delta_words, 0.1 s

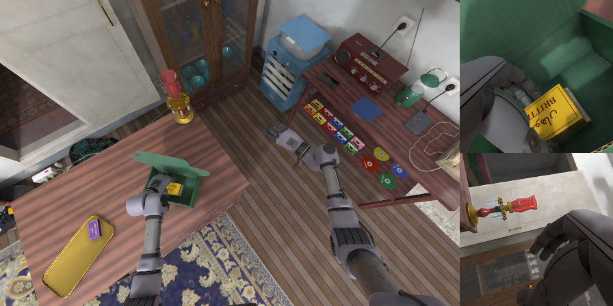R 197 753 397, -30 50 81, -82 -57 4, 50, tips 15 14 124, 23 79 125, 5 79 125, -14 79 122, -35 80 109. L -284 884 169, 0 100 0, -20 0 -98, 55, tips 16 -9 124, 23 -79 125, 5 -79 125, -14 -78 122, -34 -74 109. Base. Camera 925, 0 93 36, 100 0 0

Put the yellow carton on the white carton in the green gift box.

R right 0t500500500i500500500m500500500r500500500l500500500 L left 2 up 28 near 1 tipaway 0 open 7t499505500i501495500m500494500r500494500l499495500 B500500500
